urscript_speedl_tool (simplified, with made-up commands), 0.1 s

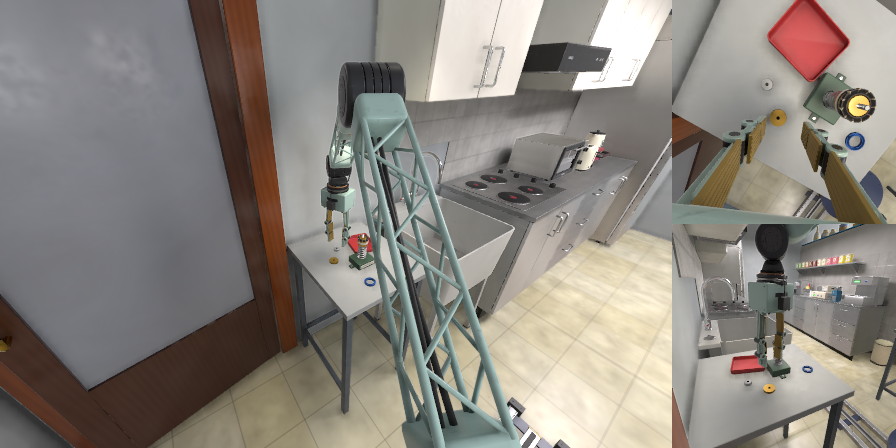R 7 646 973, 0 100 1, 84 1 -55, 63. Camera 780, 0 51 86, 100 0 0

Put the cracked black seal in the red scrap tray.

speedl(in_tool([0.055, 0.090, -0.187, 0.00, 0.00, 0.00]), a=5)
rq_move(164)
